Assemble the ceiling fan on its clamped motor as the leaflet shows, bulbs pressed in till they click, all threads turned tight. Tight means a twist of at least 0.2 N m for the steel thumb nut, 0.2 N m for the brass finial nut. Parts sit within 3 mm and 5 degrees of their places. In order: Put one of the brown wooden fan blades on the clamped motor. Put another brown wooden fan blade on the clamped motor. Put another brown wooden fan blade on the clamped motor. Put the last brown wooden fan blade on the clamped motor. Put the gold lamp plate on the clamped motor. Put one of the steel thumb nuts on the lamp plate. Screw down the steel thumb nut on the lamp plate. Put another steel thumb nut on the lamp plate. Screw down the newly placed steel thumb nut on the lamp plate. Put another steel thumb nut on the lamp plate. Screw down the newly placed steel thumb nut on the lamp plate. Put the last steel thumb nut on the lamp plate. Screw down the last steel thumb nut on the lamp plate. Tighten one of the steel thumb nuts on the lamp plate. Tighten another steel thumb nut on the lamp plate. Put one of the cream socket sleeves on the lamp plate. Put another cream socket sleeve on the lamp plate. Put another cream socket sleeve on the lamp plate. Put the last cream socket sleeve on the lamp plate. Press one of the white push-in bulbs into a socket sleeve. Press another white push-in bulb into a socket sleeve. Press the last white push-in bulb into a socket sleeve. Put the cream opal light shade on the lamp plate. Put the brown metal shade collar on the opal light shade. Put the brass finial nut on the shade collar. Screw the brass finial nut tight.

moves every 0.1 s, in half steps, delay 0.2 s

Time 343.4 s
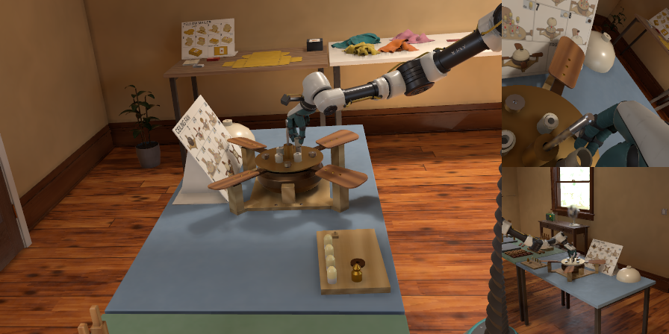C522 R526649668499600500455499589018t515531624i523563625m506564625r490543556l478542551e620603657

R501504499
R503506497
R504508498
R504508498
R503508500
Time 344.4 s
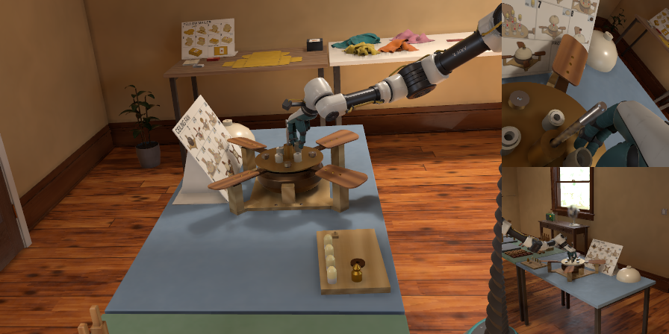C522 R526653667496600500455498589018t515530624i524563625m506564625r490543556l478542551e621605656

R503506497
R504506498
R503506500
R503504500
hold
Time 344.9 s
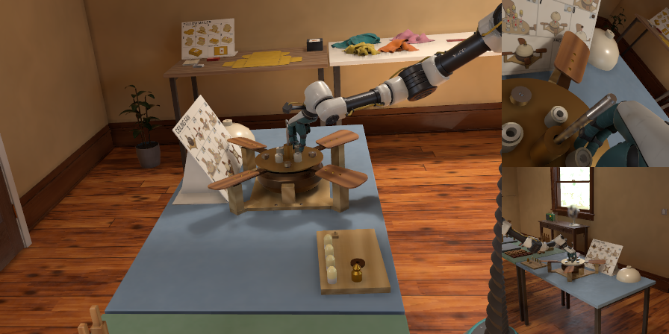C522 R526656667496600500455498589018t515530624i524563625m506564625r490543556l478542551e621606655

hold
Rt500504499i499498499m500499500
Rt500501500i500499500
Rt500498500i500502500m500502500
Rt500496500i500504500m500504500
Rt500494500i500506500m500506500r500499501l500499501
Rt500494500i500505500m500505500r500499502l500500503
Rr500498506l500499504
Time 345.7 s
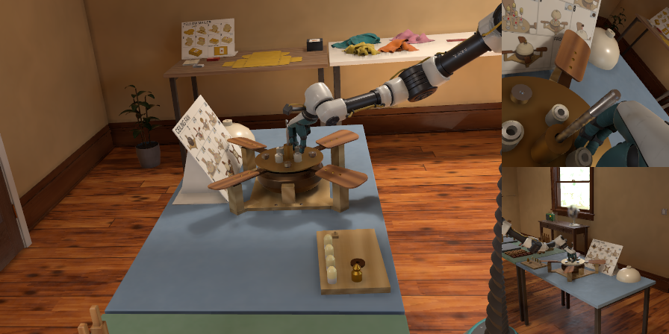C522 R526657667496600500455498589024t515528624i524566625m506567625r490543556l478542551e621607655

Rr500499504l501498506
R504486496
R507462493r500498503l500499502
R518444478504496498500r500498503l500500502
R542450444510490496500r500499503
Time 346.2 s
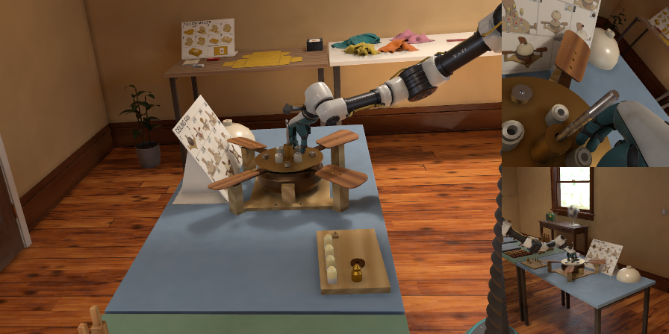C522 R526656667496600500455498589033t514523624i524570625m506571625r490541561l478540557e621606655

R560468411514484491500
R562484391514480491500r500501501
R555496381510478490500r500501501
R541506376505478489500r500501501l501499501
R528512372500478489500r500501501
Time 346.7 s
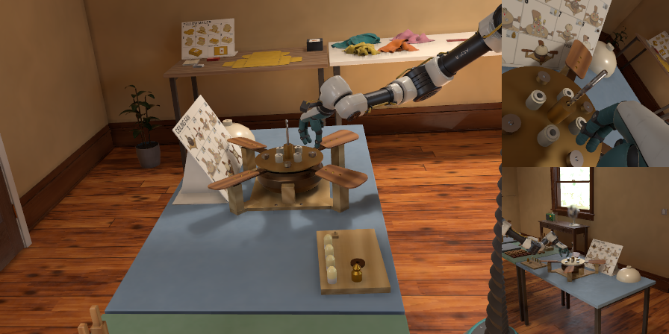C522 R538647649500600509444492583033t514523624i524570625m506571625r490540565l478540559e625608658

R515516374497476489500r500500501
R507520371497474489500
R500522373497472489500
R495524374497470492500
R493526374498468493500
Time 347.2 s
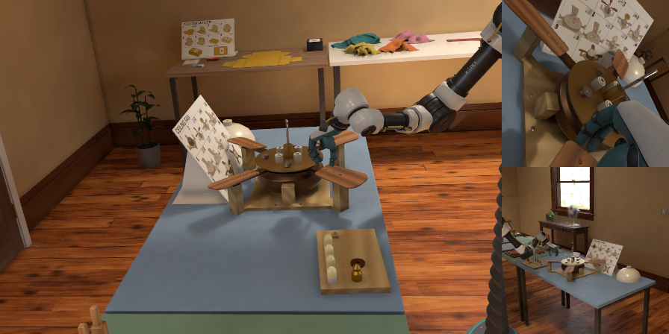C522 R543652616508599510428499569033t514523624i524570625m506571625r490540566l479539560e628625631

R491526373503466494500
R490524374506464494500
R490524374506462497500
R490526377508460500500
R493526383509462503500
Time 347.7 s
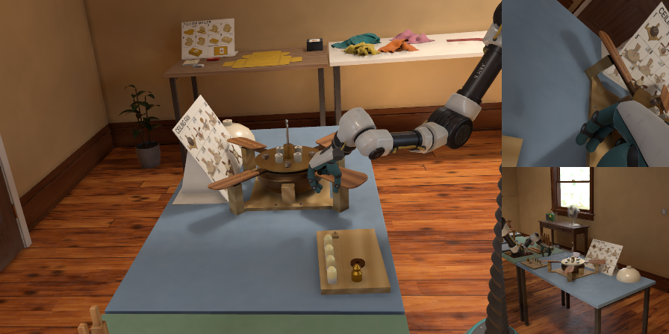C522 R540659583512598515410504544033t514523624i524570625m506571625r490540566l479539560e628626601

R494526393509464503500
R494526414507470504500
R496530444504480504500
R499528469500488503500
R501516490499496501500
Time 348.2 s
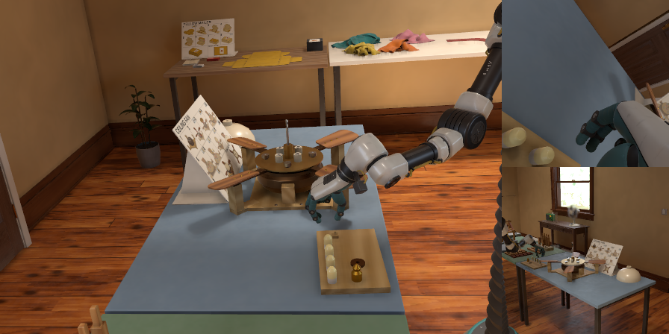C522 R537666556505597526401501514033t514523624i524570625m506571625r490540566l479539560e629620581

hold
hold
hold
hold
hold
hold
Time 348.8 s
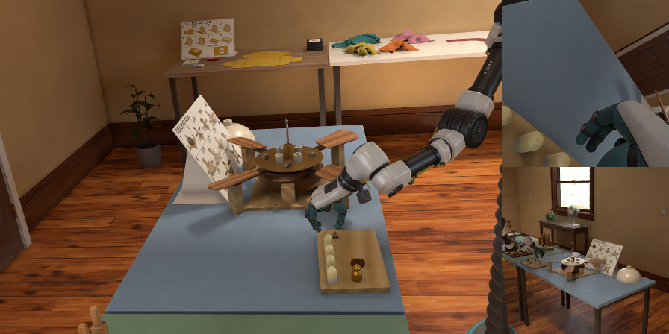C522 R537670554503597526401500511033t514523624i524570625m506571625r490540566l479539560e629619579

hold
R503520500t501502500
R503542500t501506499i500497499m500497499r500500498l500501498
R503548500t501502500i500499500m500499500r500501500l500500499
R500536500t500505499i499497500m500497500r500500499l500500499
R503518500t500498501i500501501m500501501r500500501l500500501
R503504500
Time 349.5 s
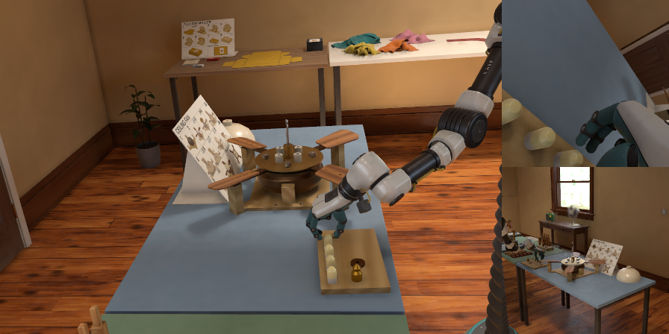C522 R537677554503597526401500512028t515526624i524569625m506569625r490540565l479539559e629618578

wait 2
Rt500499500
hold
Rt500506500i500494500m500495500
Rt500506500
Rt500506500i500494500m500495500
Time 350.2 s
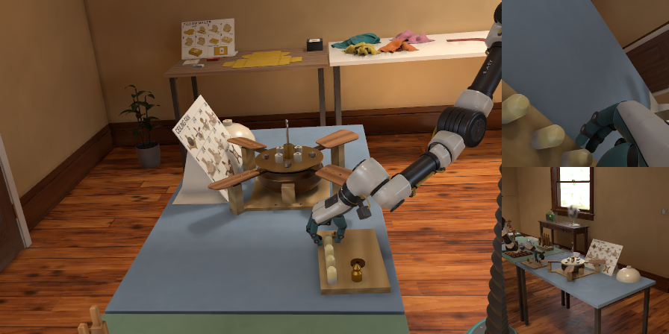C522 R536680554503597526401500511031t515524625i524569626m506570625r490540566l478539560e628618578

Rt500505500i500494500m500495500
Rt500505500i500494500m500495500
Rt500500499i500499500m500494500
Rt500500499m500497499
Rt501512497i499493498m500496498r500500499l501500499
